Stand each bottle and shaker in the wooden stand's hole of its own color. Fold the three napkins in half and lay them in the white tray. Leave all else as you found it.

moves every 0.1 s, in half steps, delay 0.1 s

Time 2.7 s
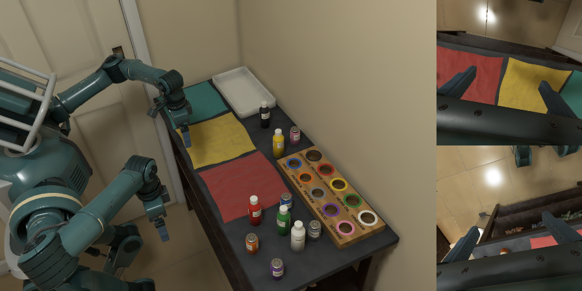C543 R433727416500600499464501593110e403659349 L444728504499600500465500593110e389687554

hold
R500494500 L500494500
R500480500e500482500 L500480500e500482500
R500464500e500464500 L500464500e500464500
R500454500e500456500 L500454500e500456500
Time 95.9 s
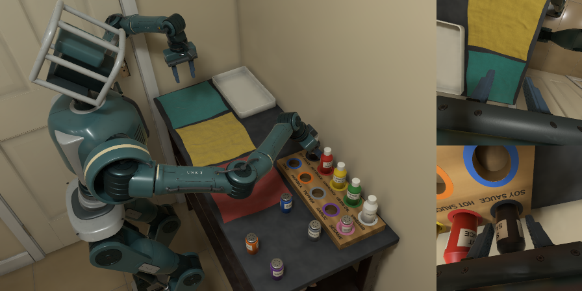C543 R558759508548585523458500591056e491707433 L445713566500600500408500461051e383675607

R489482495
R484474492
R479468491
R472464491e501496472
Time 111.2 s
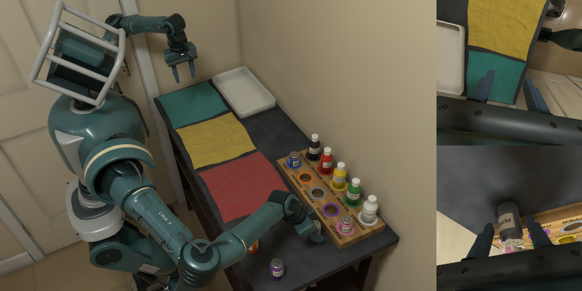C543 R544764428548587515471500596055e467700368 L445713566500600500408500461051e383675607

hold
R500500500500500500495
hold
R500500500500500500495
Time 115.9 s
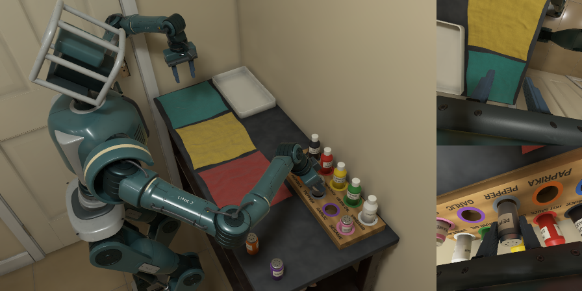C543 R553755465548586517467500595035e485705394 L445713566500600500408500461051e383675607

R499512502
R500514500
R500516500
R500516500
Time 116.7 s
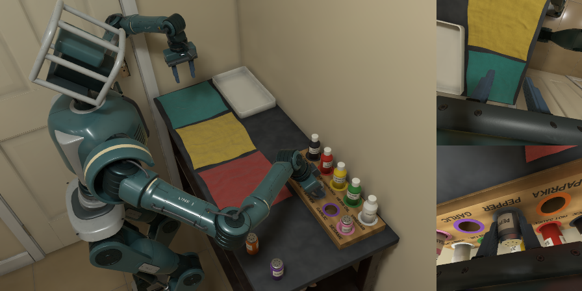C543 R553761465548586517468500595035e485707394 L445713566500600500408500461051e383675607

R500502500
hold
hold
R500502500499500502521
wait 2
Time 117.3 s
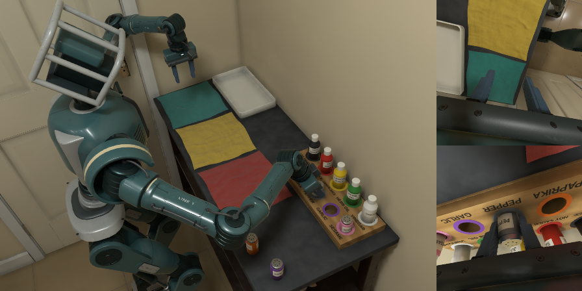C543 R553762465547587516468500595035e485707395 L445713566500600500408500461051e383675607

hold
hold
hold
R500498500
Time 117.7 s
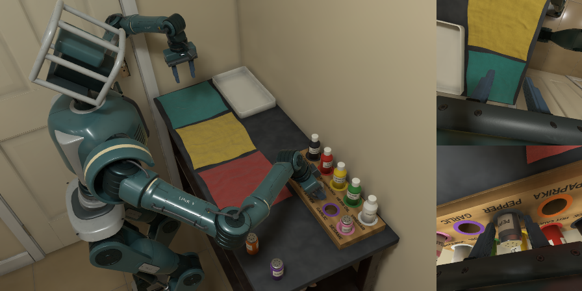C543 R553762465547587516468500595055e485707395 L445713566500600500408500461051e383675607

hold
hold
hold
R497492498
R492482497
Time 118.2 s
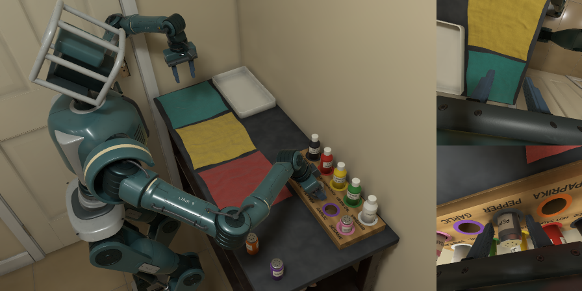C543 R553762465547587516467500595056e485707395 L445713566500600500408500461051e383675607

R489470495
R484462495
R481460492
R478462493
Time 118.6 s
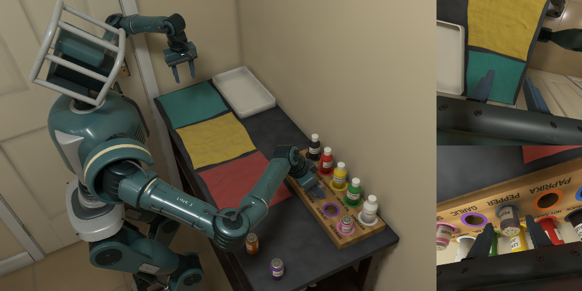C543 R550755464547587516467500595056e484705392 L445713566500600500408500461051e383675607

R476468489
R474476485500500500505
R473480475500502500500
R473480465501504503509
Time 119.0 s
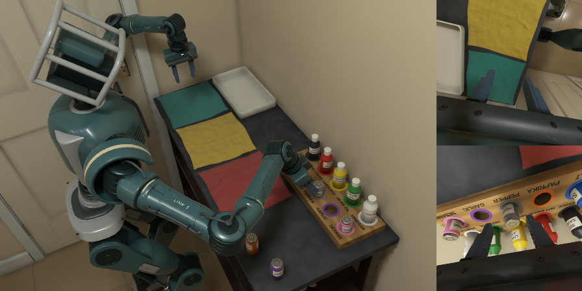C543 R544748461547587516468500595061e483702387 L445713566500600500408500461051e383675607

R472478451499506504500
R471478438498506506508
R468482429497508508500
R468486421497510508504
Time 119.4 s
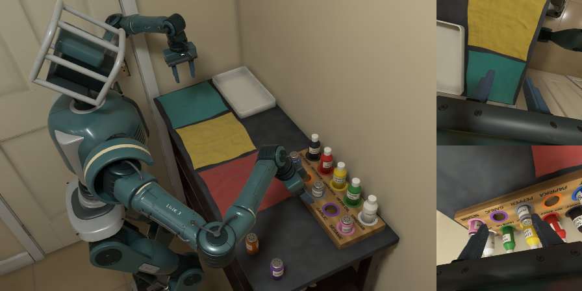C543 R538744449545588513472500596075e477698378 L445713566500600500408500461051e383675607

R469488420498510506500
R466492420500508507500
R463498421500508507500
R462500423498508506500
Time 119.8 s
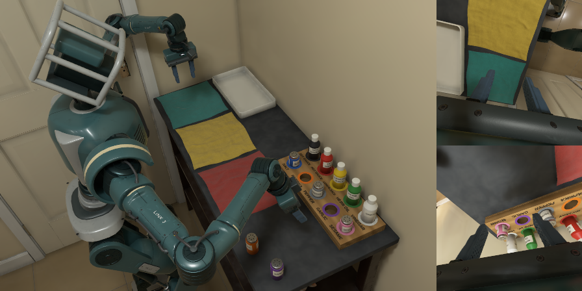C543 R531742433542590510478499598079e466694366 L445713566500600500408500461051e383675607

R463502425498508506500
R464502431498506506500
R467504438497506505500
R471506443498506503500
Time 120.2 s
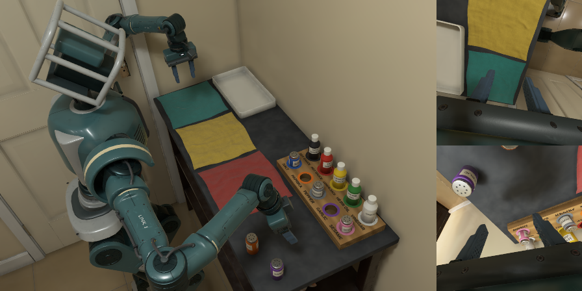C543 R522742415538592507484499599079e453688357 L445713566500600500408500461051e383675607

R475506448499504504500
R476506453499504504500
R480508461498504503500
R483508467
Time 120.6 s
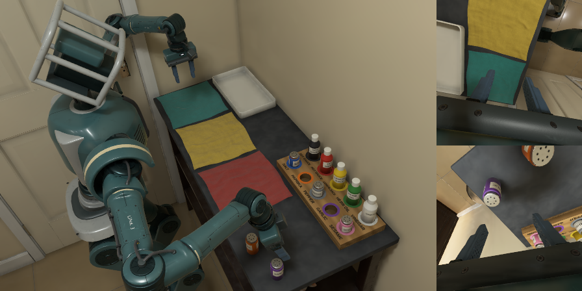C543 R517743405536593505487500599079e443684352 L445713566500600500408500461051e383675607

R488510475499502502500
R490514482501502503497
R493522486
R493532488500500500495e494502498
